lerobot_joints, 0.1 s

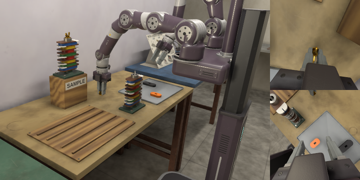R joints 5 15 33 128 -70 -28 10, 359 -119 1005, 27 41 -87, 83 -56 -1, 65. L joints -6 82 -4 67 0 34 101, 563 138 824, 1 0 -100, 100 9 1, 17. Torso joints 809. Base. Camera -276 1169 1347, 48 -80 -35, -84 -53 7
{"right_j1.pos": 5.3, "right_j2.pos": 14.6, "right_j3.pos": 32.8, "right_j4.pos": 127.9, "right_j5.pos": -69.7, "right_j6.pos": -27.6, "right_j7.pos": 10.0, "right_grip.pos": 69, "left_j1.pos": -5.7, "left_j2.pos": 82.0, "left_j3.pos": -3.7, "left_j4.pos": 67.4, "left_j5.pos": 0.3, "left_j6.pos": 33.8, "left_j7.pos": 100.6, "left_grip.pos": 18, "t1.pos": 808.5, "forward.pos": 0.0, "left.pos": 0.0, "turn_left.pos": 0.0}

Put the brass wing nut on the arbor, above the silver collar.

{"right_j1.pos": 5.3, "right_j2.pos": 14.5, "right_j3.pos": 32.9, "right_j4.pos": 128.0, "right_j5.pos": -69.6, "right_j6.pos": -27.6, "right_j7.pos": 9.9, "right_grip.pos": 69, "left_j1.pos": -6.2, "left_j2.pos": 70.8, "left_j3.pos": -1.4, "left_j4.pos": 79.1, "left_j5.pos": 0.0, "left_j6.pos": 31.3, "left_j7.pos": 100.7, "left_grip.pos": 0, "t1.pos": 808.6, "forward.pos": 0.0, "left.pos": 0.0, "turn_left.pos": 0.0}
